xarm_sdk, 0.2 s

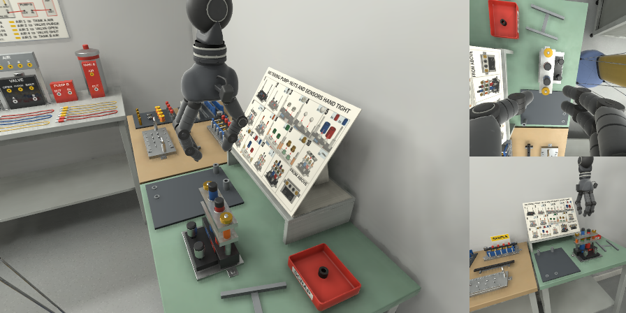R 595 -281 1145, -4 4 -100, -94 34 5, 50, tips 0 -37 176, 15 35 178, -15 35 178. Camera 284 -696 1435, 57 63 -53, 73 -68 -2
arm.set_servo_cartesian([594.9, -280.6, 1144.9, 177.2, 1.7, -110.3])
arm.set_gripper_position(279)
arm.move_thumb(0.0, -37.2, 176.2)
arm.move_index(15.2, 35.2, 178.0)
arm.move_middle(-15.2, 35.3, 178.2)

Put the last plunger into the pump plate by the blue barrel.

arm.set_servo_cartesian([594.6, -280.8, 1161.3, 176.9, 1.4, -110.2])
arm.set_gripper_position(281)
arm.move_thumb(0.0, -37.3, 176.2)
arm.move_index(15.2, 35.4, 178.0)
arm.move_middle(-15.2, 35.8, 178.1)
